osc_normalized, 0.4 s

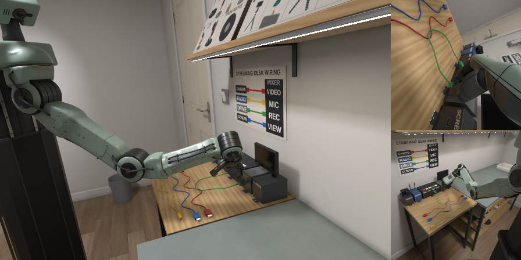R 672 356 55, 33 33 -88, -68 73 3, 5, tips 21 40 148, 21 73 150, 8 54 76, -13 52 67. Base. Camera 939 -498 504, -45 86 -24, 89 44 -10

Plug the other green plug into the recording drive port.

[0.014, 0.017, -0.003, 0.000, 0.000, 0.000, 1.00, 0.002, 0.007, -0.002, 0.004, -0.007, 0.000, 0.000, 0.000, 0.000, 0.000, 0.000, 0.000, 0.000, 0.000, 0.000]
